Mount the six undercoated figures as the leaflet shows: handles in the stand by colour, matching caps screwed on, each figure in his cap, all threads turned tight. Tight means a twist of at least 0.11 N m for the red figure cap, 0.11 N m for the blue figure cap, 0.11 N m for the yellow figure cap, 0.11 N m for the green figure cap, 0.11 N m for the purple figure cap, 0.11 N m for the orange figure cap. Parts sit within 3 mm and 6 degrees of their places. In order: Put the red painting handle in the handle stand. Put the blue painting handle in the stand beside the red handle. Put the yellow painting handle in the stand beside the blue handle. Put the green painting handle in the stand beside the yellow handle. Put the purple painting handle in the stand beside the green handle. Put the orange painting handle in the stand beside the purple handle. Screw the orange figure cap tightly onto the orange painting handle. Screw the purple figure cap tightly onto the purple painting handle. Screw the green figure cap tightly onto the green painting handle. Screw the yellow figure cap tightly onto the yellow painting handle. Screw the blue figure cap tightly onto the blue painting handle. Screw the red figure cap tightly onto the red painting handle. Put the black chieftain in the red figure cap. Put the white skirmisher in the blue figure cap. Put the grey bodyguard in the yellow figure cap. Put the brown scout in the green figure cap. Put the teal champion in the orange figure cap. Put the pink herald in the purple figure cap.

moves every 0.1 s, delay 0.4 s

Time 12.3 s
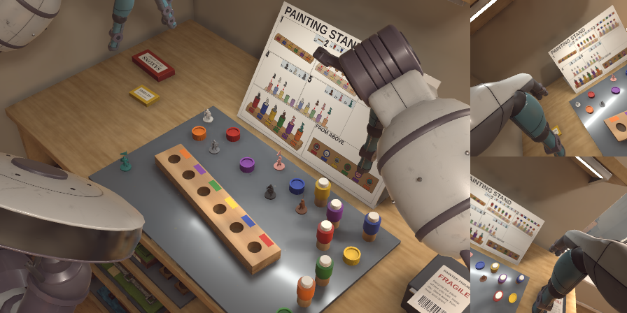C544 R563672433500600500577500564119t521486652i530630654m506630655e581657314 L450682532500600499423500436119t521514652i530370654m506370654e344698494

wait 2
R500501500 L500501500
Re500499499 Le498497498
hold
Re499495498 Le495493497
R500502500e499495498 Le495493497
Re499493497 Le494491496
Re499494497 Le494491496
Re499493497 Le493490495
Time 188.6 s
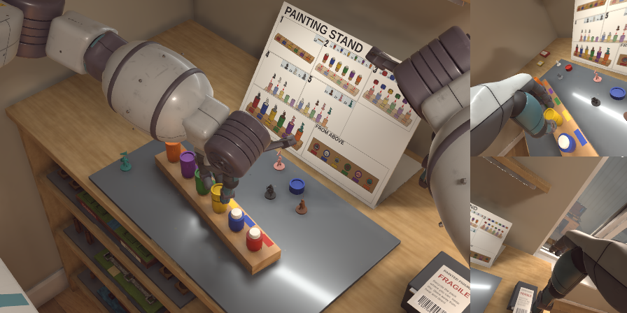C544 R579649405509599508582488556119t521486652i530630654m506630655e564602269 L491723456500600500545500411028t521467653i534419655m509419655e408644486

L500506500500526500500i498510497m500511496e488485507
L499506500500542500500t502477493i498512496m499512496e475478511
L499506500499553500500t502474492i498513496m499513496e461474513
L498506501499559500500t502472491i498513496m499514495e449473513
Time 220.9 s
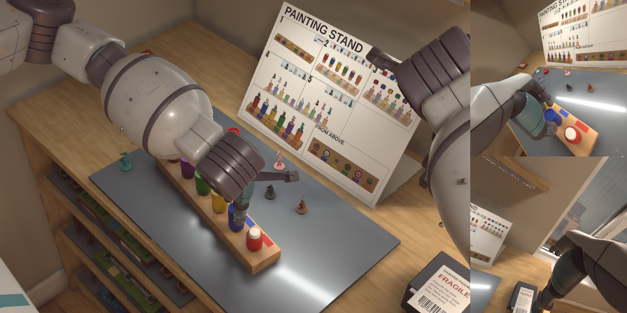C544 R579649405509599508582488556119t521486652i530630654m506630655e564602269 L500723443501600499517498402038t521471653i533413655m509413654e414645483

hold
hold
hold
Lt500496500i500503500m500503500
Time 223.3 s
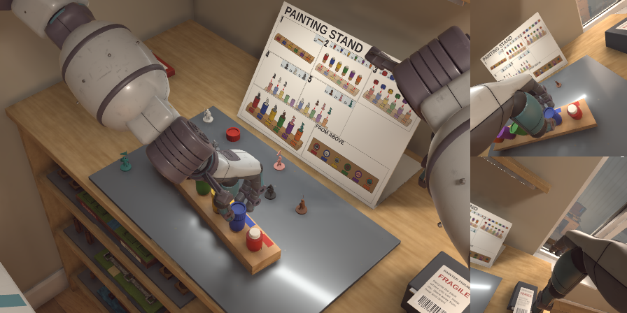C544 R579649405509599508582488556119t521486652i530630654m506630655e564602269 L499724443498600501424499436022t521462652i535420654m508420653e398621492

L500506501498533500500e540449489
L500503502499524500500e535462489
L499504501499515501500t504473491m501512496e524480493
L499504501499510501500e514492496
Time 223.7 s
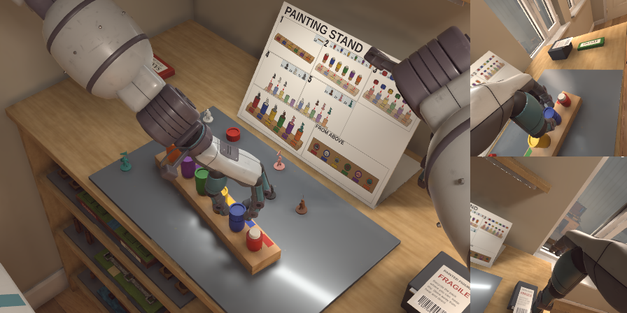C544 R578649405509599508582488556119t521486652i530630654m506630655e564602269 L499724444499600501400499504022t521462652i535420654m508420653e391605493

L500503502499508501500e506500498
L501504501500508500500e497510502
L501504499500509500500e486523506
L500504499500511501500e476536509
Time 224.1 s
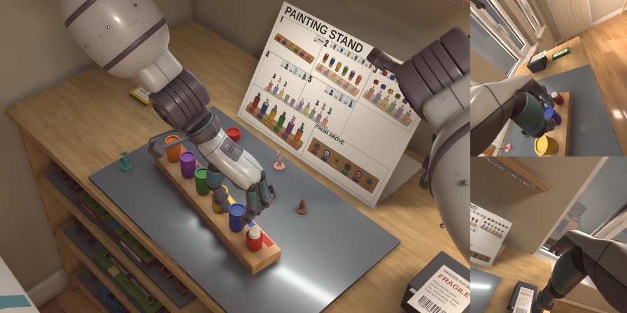C544 R579650405508599508582488556119t521486652i530630654m506630655e564602269 L499725444500600501408499540022t521462652i535420654m508420653e403590490

L499503500499516501500e471549509
L499504500499522500500
L499504501499530500500
L500504501499537500500e503540500
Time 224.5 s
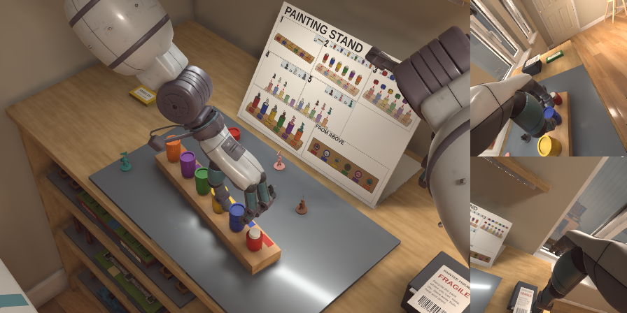C544 R579649405509599508582488556119t521486652i530630654m506630655e564602269 L499725444500600501414499550022t522462652i535420654m509420653e402593490

L500504500499544500500t504473491i496515495m499511497e521531496
L501504499499552501500e539523493
L501504499500559501500e553517489
L501505499500562501500e561511485
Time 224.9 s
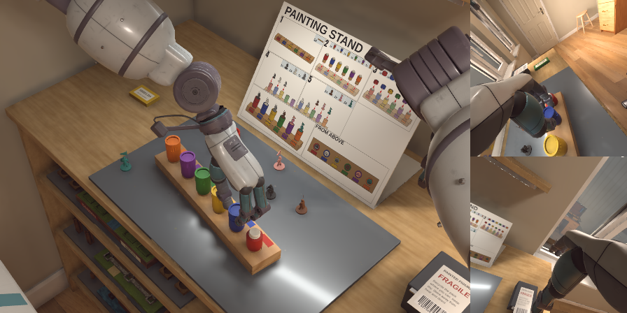C544 R578649405509599508582488556119t521486652i530630654m506630655e564602269 L499725444499600501432499573022t522462652i535420654m509420653e393611493

L501504500500562501500e562504482
L501504499501561502500e560500480
L500505499501556502500e553497480
L500504499502548502500e543495483
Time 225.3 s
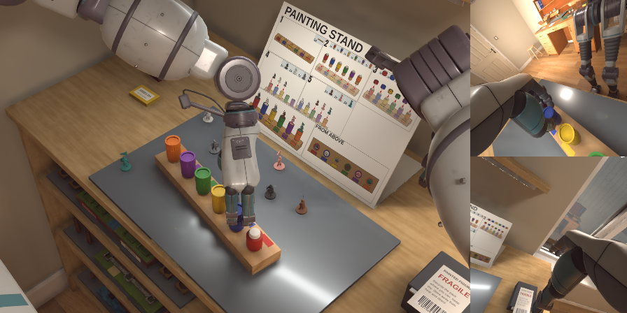C544 R579649405509599508582488556119t521486652i530630654m506630655e564602269 L499725444501600500495500600022t522463653i534419654m508421654e405621491

L500504500502537502500e531495486
L500505499501526501500e521498490
L500504500501515501500
L499504500501507501500
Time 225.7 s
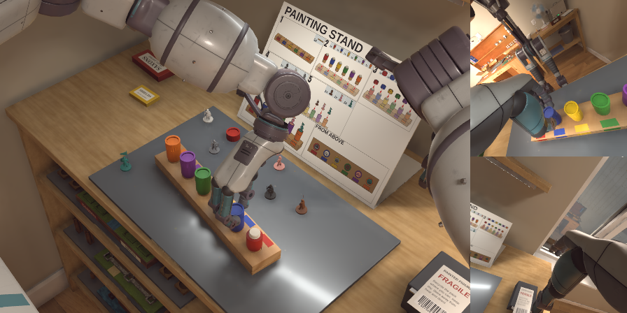C544 R579649405509599508582488556119t521486652i530630654m506630655e564602269 L500725444501600498571501571022t523463653i534419654m508421654e426621484

hold
hold
L500504500t502473491i497516495m501510496
Lt501479493i498512496m501508497
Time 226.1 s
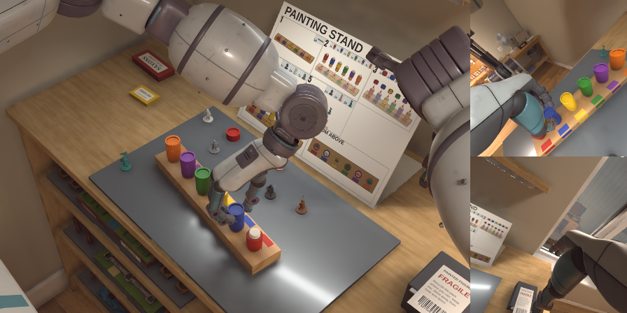C544 R579649405509599508582488556119t521486652i530630654m506630655e564602269 L500725444500600499593501538022t523463653i534419654m508421654e435619480

L500502500t500493498i499504499m500503499
L499500500t500501500i500499500m499500500
Lm499499500
L500500501i500499500m500499500
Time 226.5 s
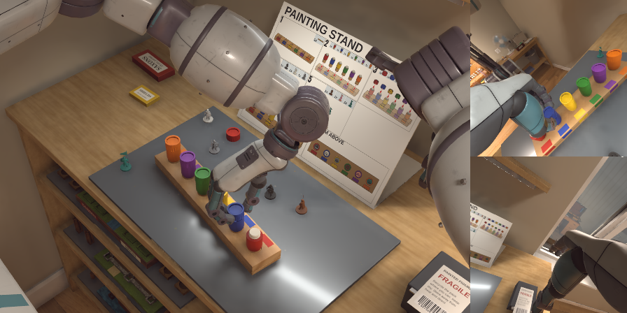C544 R579649405509599508582488556119t521486652i530630654m506630655e564602269 L500725444499600500593501536022t523463653i534419654m508421654e435619479

Lt501500500i500499500m500499500
L500500500500498500500t500502500i500497500m500497500
L500496500500489500500t500505500i499495500m501494500
L500493500500477500500t499506500m501494500e485500508
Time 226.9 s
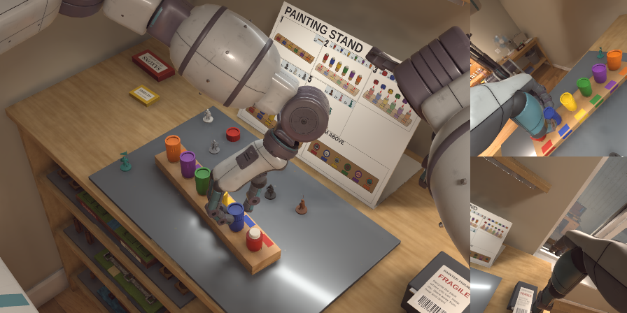C544 R579649405509599508582488556119t521486652i530630654m506630655e564602269 L500725444499600500593501536026t523465653i534418655m507420654e435619480

L499492501500463500500t499504500i500499500m501497500e473501513
L499495501499451500500t499501500e462503516
L499497501499444499500m501500501e451504519
L499499501499441499500e445502518
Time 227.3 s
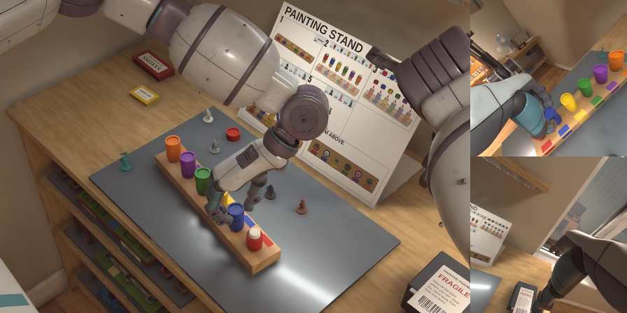C544 R579649405509599508582488556119t521486652i530630654m506630655e564602269 L500724444499600500591501541032t523467653i534414655m508416654e434619480

L498501500499440499500
L499500500499440499500e440495515
L498500499499443499500
L498500499499447499500e455483508
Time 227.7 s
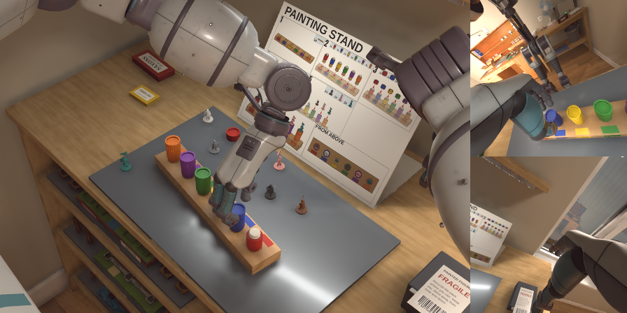C544 R579649405509599509582488556119t521486652i530630654m506630655e564602269 L500722444499600501550500587037t522471653i534413655m509413654e421619486

L500499500499454498500
L500499499500461498500e484469502
L499501498500469498500e493472500
L500500499500474498500e499474499
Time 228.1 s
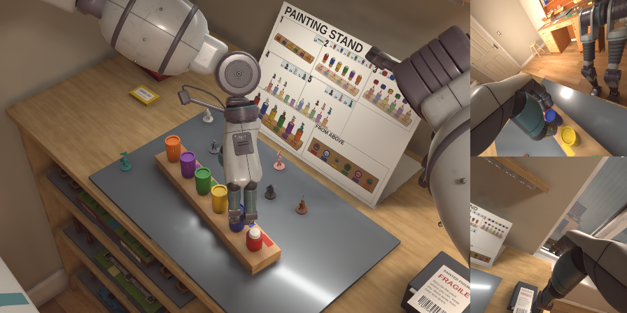C544 R579649405509599508582488556119t521486652i530630654m506630655e564602269 L499722444498600501470499595037t522471653i534413655m509413655e400617492

L500499500500479499500e502478498
L498501499500482500500e500489499
L499500498500482500500e486511502
L499500498500480500500e473533504
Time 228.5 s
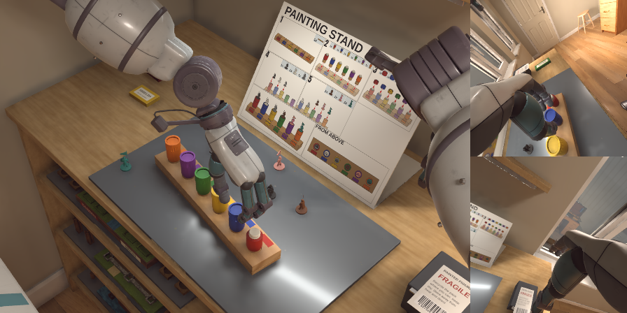C544 R579649405509599508582488556119t521486652i530630654m506630655e564602269 L499722444498600500424499564037t522471653i534413655m509413655e392606493

L499501500500477500500
L500500501501472499500
L501499501501468499500
L500500500501462499500
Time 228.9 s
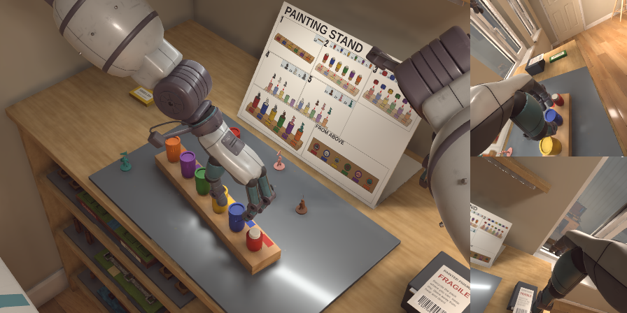C544 R579649405509599509582488556119t521486652i530630654m506630655e564602269 L499722444499600500409499541037t522471653i534413655m509413655e390602493

L501500500501457499500e502536496
L501501499501450500500
L501501499501445500500e536532493
L500502499502442500500
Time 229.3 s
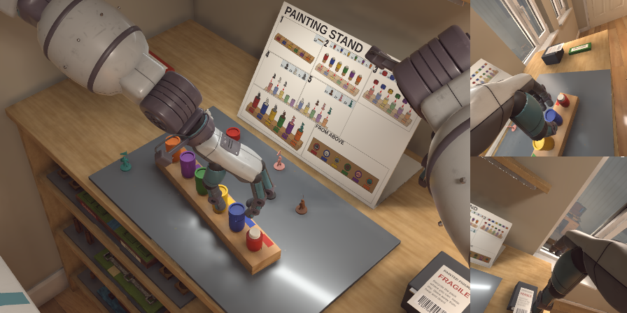C544 R579649405509599508582488556119t521486652i530630654m506630655e564602269 L499722444498600499400498505037t522471653i534413655m509413655e380619494

L501501499502441501500e557530487
L500502498502442502500e562525485
L501502498502444503500e559524482
L500504498501450503500e552516483
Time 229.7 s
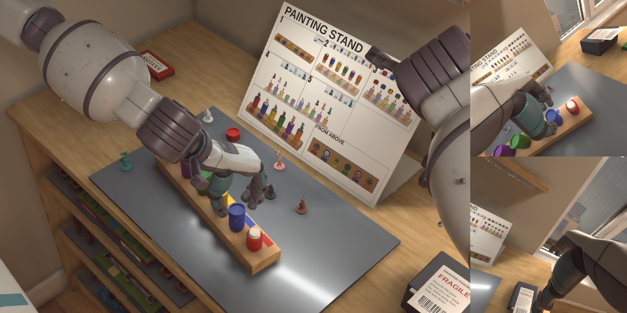C544 R579649405509599508582488556119t521486652i530630654m506630655e564602269 L499722443499600498419498441037t522471653i534413655m509413655e385633492

L500504498501458503500e546498487
L500503499501470503500e537485492
L499502499501480503500e527484495
L499502499500489502500e516489498
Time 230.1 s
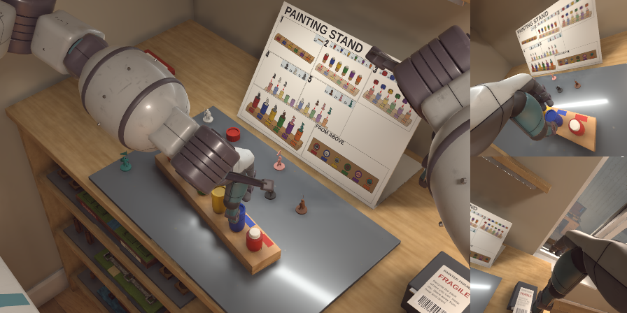C544 R579649405509599508582488556119t521486652i530630654m506630655e564602269 L500722444501600498487498401037t522471653i534413655m509413655e406644486

hold
hold
hold
hold
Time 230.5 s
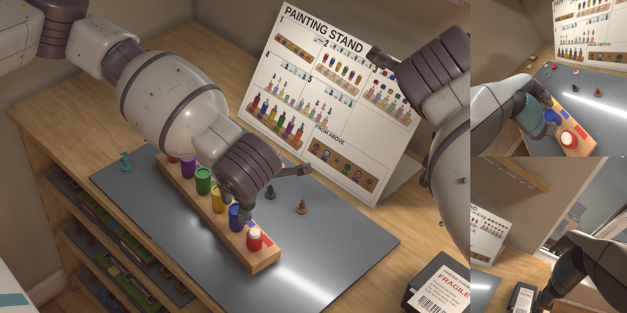C544 R579649405509599508582488556119t521486652i530630654m506630655e564602269 L500723443500600499532499405037t522471653i534413655m509413655e420641482

Lt500499500i500502500m500503500
Lt500495500i500506500m500507500
Lt500492500i500509500m500509500
Lt500490501i500505500m500506500
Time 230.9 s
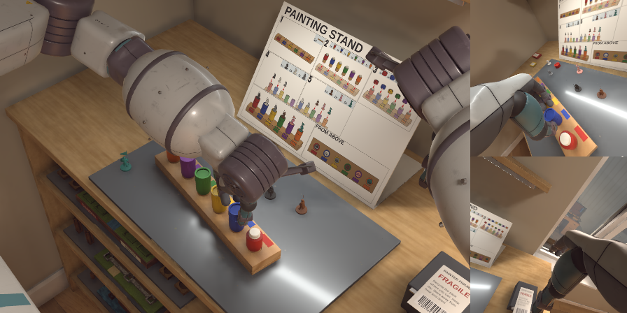C544 R579649405509599508582488556119t521486652i530630654m506630655e564602269 L500723443500600499536500407037t522471653i534413655m509413655e422640482

Lt500501500i500501500m500502499
Lt501489497i499506498m499506497
Lt502479493i498511497m499512495
Lt503472490i498514495m499514494
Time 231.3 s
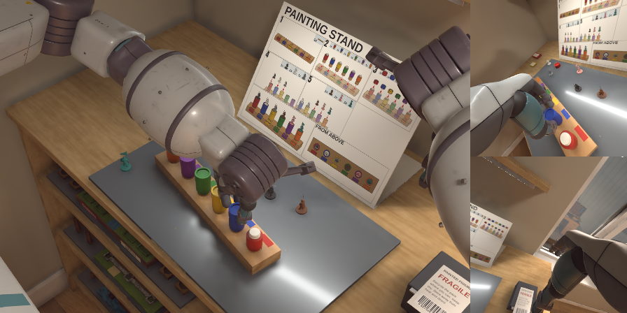C544 R579649405509599508582488556119t521486652i530630654m506630655e564602269 L500723443499600499536500407027t522467653i534419655m509419655e422640482

L500501500500503500500t503473490
L499503500500514500500t502472490i497516495m499515494
L499505500500528500500e487485508
L499505500500544500500m500514495e476475514
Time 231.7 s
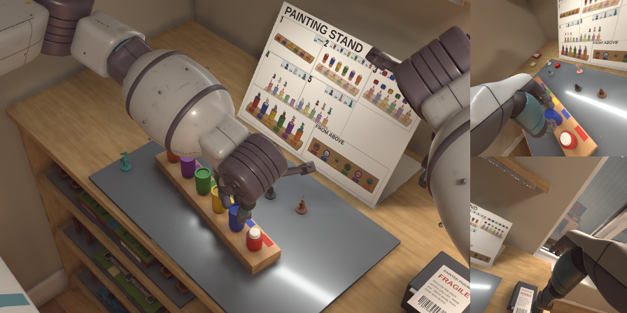C544 R579649405509599508582488556119t521486652i530630654m506630655e564602269 L500723443499600499536500407024t522465653i534420655m509421654e422640482

L499504501499555500500e463470517
L499505501499561500500e451469519
L499504501499562499500e445470517
L498505500498561499500e445472514
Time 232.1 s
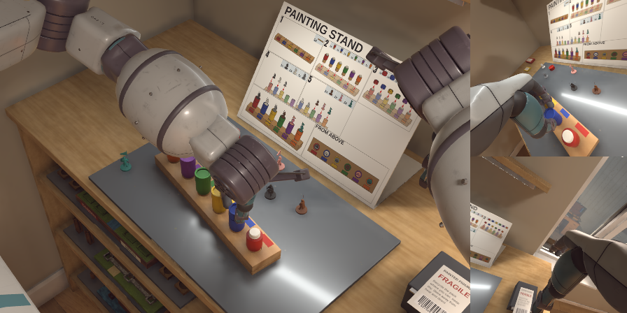C544 R579649405509599508582488556119t521486652i530630654m506630655e564602269 L500724443499600500518500402022t522464652i534420654m508422654e419637484

L498505500498559499500e450473510
L498504500498556499500e463471506
L499505500498554499500e481464502
L499505500497550500500e504454499
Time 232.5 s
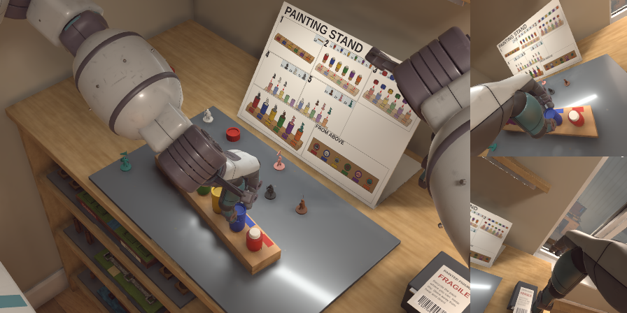C544 R579649405509599508582488556119t521486652i530630654m506630655e564602269 L500724444498600501442499419022t522464652i533420654m509422654e404624490

L499505500497546500500e529443493
L500505501498537500500e545443488
L500504502499524501500e538458488
L499504501499514501500e523480493
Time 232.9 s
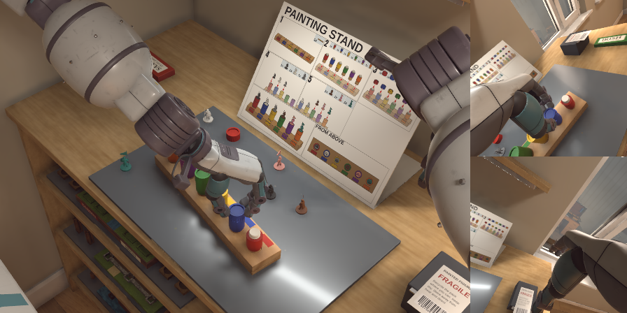C544 R579649405509599508582488556119t521486652i530630654m506630655e564602269 L499724444499600502401499485022t522464652i533420654m509422654e390611493

L499504501499509501500e512494497
L499505501499508501500e506501499
L500504501500508501500e498509501
L500505500500510501500e481530508
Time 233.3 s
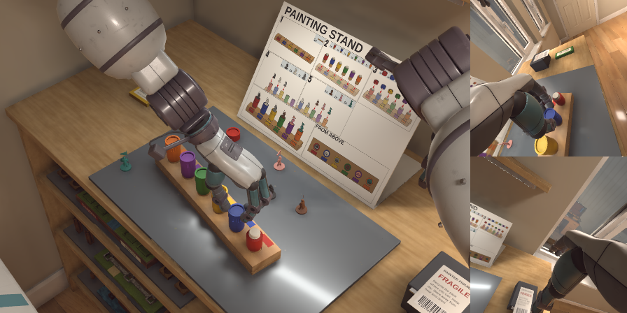C544 R579649405509599508582488556119t521486652i530630654m506630655e564602269 L499724444500600501407500536022t521464652i533421654m509422654e402590490

L499505499499513501500e470546511
L498505500499519501500t502473491m499513495
L499504501499524500500
L499505500499530500500
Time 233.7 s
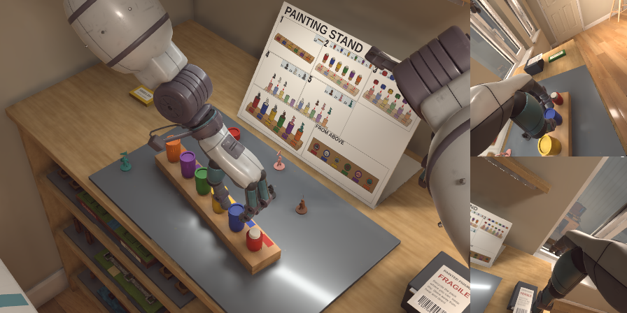C544 R579649405509599508582488556119t521486652i530630654m506630655e564602269 L499724445500600501412500547022t521464652i533420654m509422654e403589489

L499504500499537500500e508537499
L500504500499544501500e524527496
L501505499499549501500e538521493
L501505499500551501500e547515490
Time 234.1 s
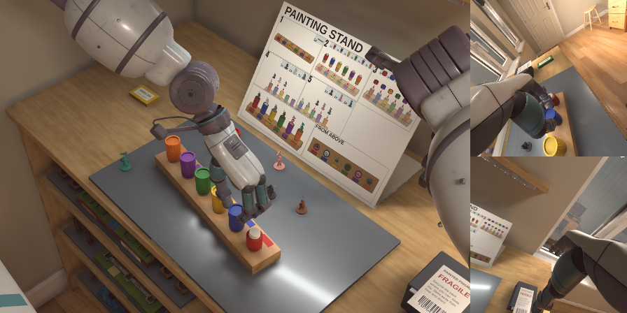C544 R579649405509599508582488556119t521486652i530630654m506630655e564602269 L499724444499600501426499567022t521464652i533421654m508423654e393608493

L500506498500549501500e549510489
L499507498500546502500e548506488
L498508497501545502500e546504486
L497508497501544501500m501511496e543502485
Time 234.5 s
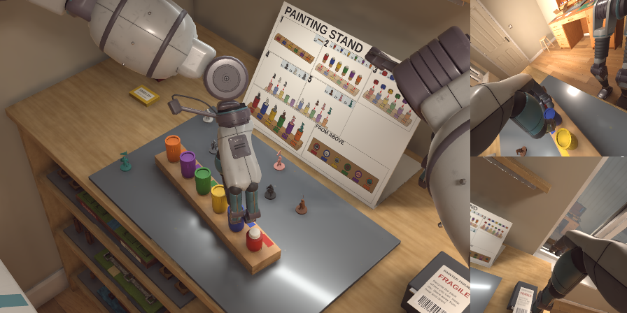C544 R579649405509599508582488556119t521486652i530630654m506630655e564602269 L499724444500600500475500597022t521464652i533421654m508423654e399619492

L497508498501544501500t501472491i499515496m500512495e540500485
L496508499500543502500e537499486
L496508500501538502500e531499487
L497507501501531502500e524498489
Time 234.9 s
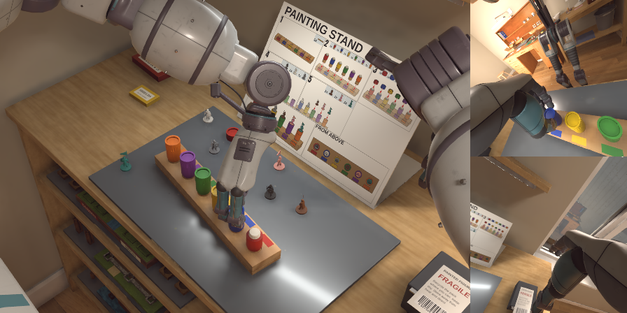C544 R579649405509599508582488556119t521486652i530630654m506630655e564602269 L499724443501600499539500592022t523465653i533421654m508424654e417621487

L498505501501522501500t496473491m501508497
L498506501501514501500
L498506501501507501500
hold
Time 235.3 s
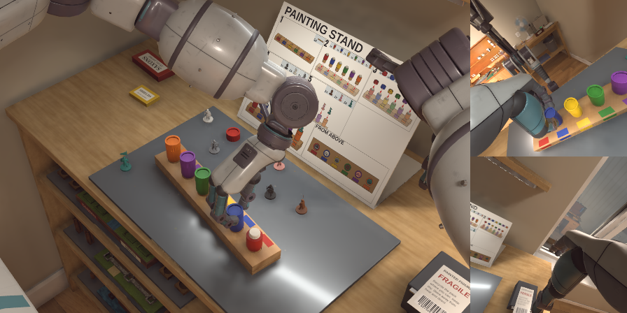C544 R579650405509599508582488556119t521486652i530630654m506630655e564602269 L499725443500600499583500556021t527465653i535421655m507427652e430620482

hold
hold
L501502502t498487497i498507498m500504499
L503499502500500500500t501500500i500501500m500501500
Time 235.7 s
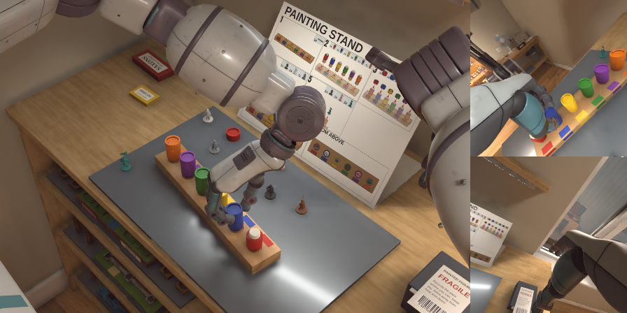C544 R579649405509599508582488556119t521486652i530630654m506630655e564602269 L499725443500600499593500537021t527465653i535421655m508426652e434619480

L503499502t500501500i500499500m500499500
hold
Lt499500500i500499500m500499500
L500499500i500499500m500499500
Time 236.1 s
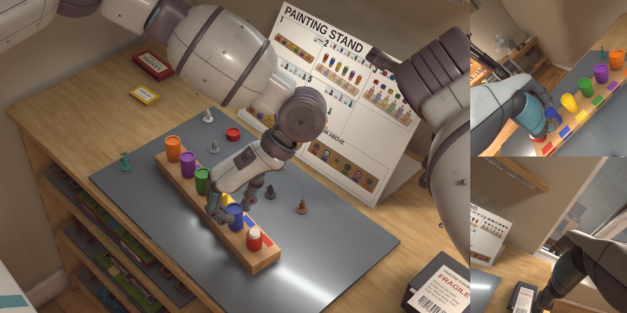C544 R579649405509599508582488556119t521486652i530630654m506630655e564602269 L499725443499600500593501537022t527465653i535420655m508426653e434619480

L499493499t499504500i500495500m500494500
L497487498t496508499i499491499m501487500
L497486498t495506499i499493499m501488501e497489502
L497490498t496502500i499497500m501493502
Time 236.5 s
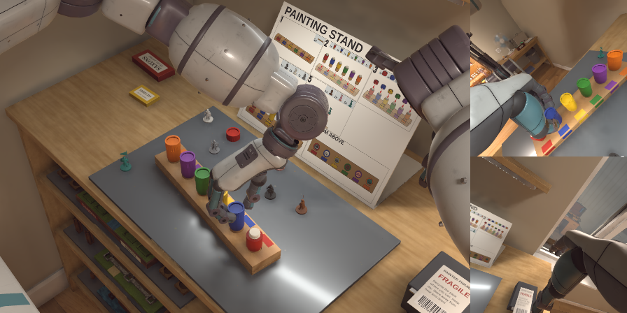C544 R579649405509599508582488556119t521486652i530630654m506630655e564602269 L499725444500600500593501537026t528468653i535419655m508424653e434619480

L499495499t498499500
hold
Lt499499500
hold
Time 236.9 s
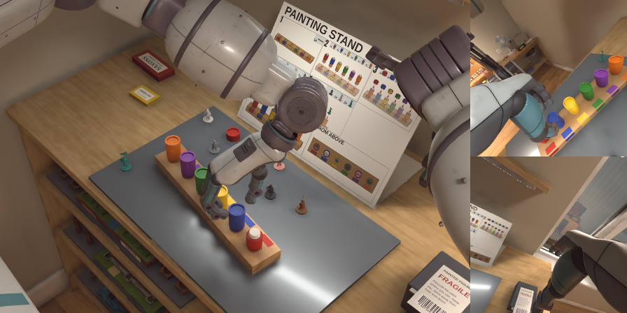C544 R579649405509599508582488556119t521486652i530630654m506630655e564602269 L499720443500600500593500537043t523475653i534411654m509412653e433616481

hold
Le498507501
Le493519502
Le489529503
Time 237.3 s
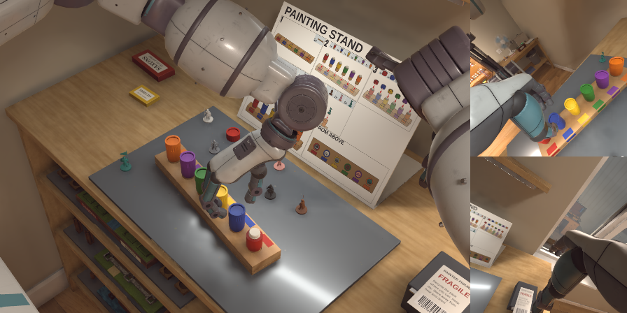C544 R579649405509599508582488556119t521486652i530630654m506630655e564602269 L499719443500600500593500537042t522474653i534411655m509411655e433615481

Le488533502
Le488533501
Le489533500
Le490533498
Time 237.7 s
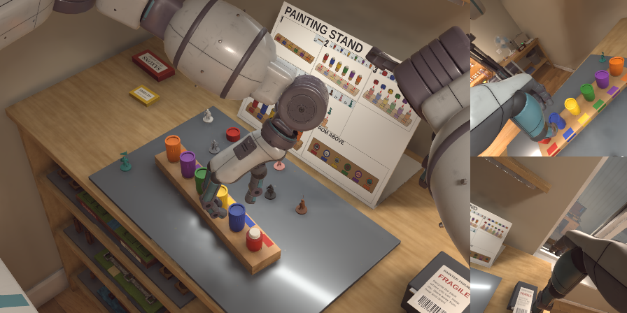C544 R579649405509599508582488556119t521486652i530630654m506630655e564602269 L499719443499600499593501537042t522473653i534411655m509411655e432618481

Le491533497
Le491532495
Le492532494
L499501500e493530493
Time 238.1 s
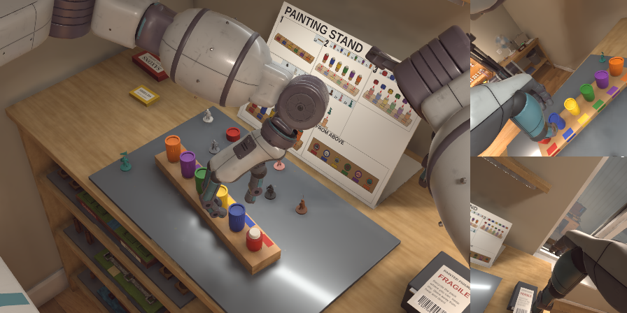C544 R579649405509599508582488556119t521486652i530630654m506630655e564602269 L499719443500600499593501537042t522473653i534411655m509411655e427631482

Le496520495
hold
hold
hold
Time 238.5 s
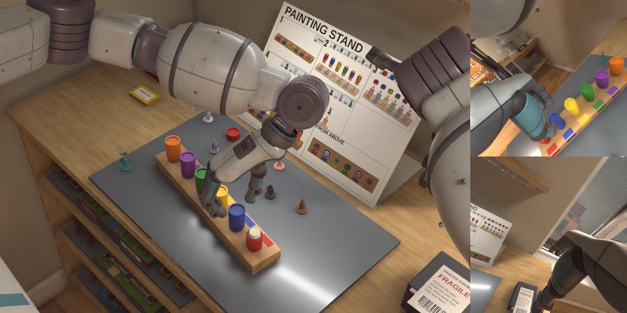C544 R579649405509599508582488556119t521486652i530630654m506630655e564602269 L499719443500600499593501537042t522473653i534411655m509411655e423644480

L500496504500495500500t500501501i500499500m500499500e499491504
L499492511500489500500t500505501i500495500m500495500e496480508
L499491522500479500500t500507500i500493500m500493500e489471513
L499495530500470500500e481479513
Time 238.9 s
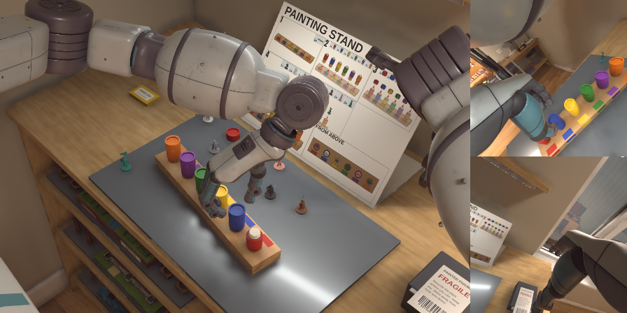C544 R579649405509599508582488556119t521486652i530630654m506630655e564602269 L498719443500600499593501537042t522473653i534411655m509411655e422649479

L499499538499463500500e473493511
L499502542499459500500e467502510
L499503544500457499500e465502509
L498506543500456500500e463508507
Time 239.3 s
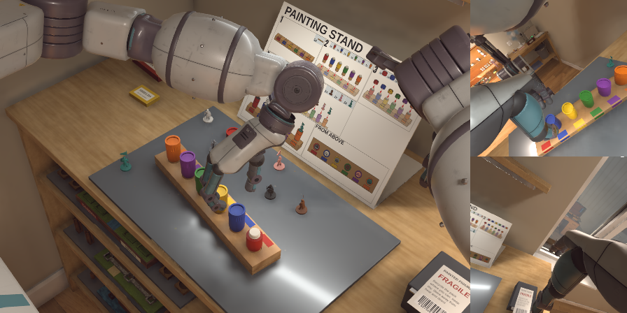C544 R579649405509599509582488556119t521486652i530630654m506630655e564602269 L498716449499600500584500555053t521479654i534405655m509405655e420642482

L499506544500456499500e462510505
L499508544500457499500e462508504
L499509544500457499500e463504504
L499510543500457499500e463503503
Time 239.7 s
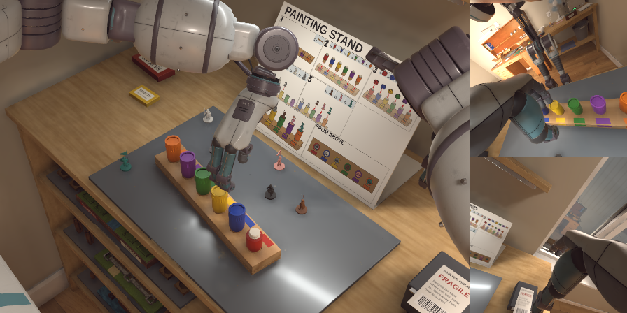C544 R579649405509599508582488556119t521486652i530630654m506630655e564602269 L498717465499600500541501591056t521481653i534404655m509404655e408641486

L498512543501457499500e463502503
L498513543501457499500e465501502
L499514543501457499500e467501501
L499514543501458498500e470501500
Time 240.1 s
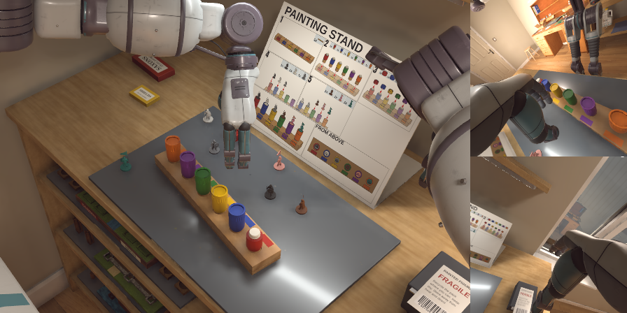C544 R579649405509599508582488556119t521486652i530630654m506630655e564602269 L499720482498600499481501598056t521481653i534404655m509404655e395643488

L498517542501460498500e474501499
L498518540501462498500e479500499
L499518534501468499500
L499517526501476499500
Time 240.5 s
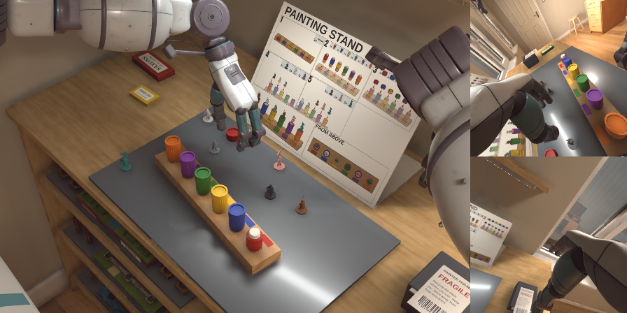C544 R579649405509599508582488556119t521486652i530630654m506630655e564602269 L499725500498600499429499571056t521481653i534404655m509404655e382644489

L500513517502485499500
L500508510502492499500
L500504504501496499500
hold
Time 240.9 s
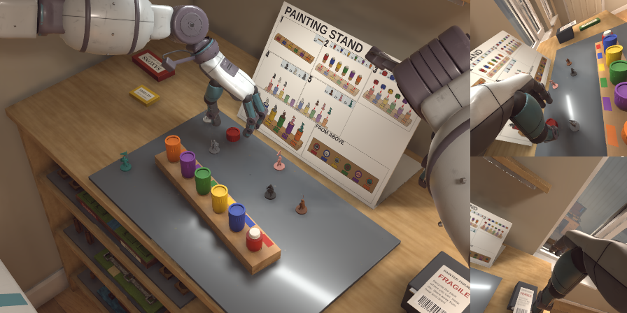C544 R579649405509599508582488556119t521486652i530630654m506630655e564602269 L498732514499600498404499529056t521481653i534404655m509404655e375644489

hold
hold
hold
hold
